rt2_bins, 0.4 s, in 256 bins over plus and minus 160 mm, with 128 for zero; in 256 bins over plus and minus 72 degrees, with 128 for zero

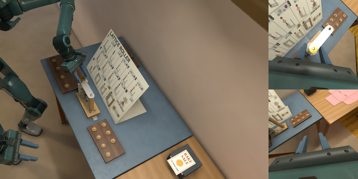R 540 -256 217, 61 35 -71, 50 -87 0, 39. L 505 169 177, 50 -7 -86, -13 -99 0, 42. Base. Camera 904 -462 1131, -12 58 -81, 92 37 13

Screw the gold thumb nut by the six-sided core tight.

0 128 128 128 128 128 128 165 129 128 127 132 157 129 157 128 128 128
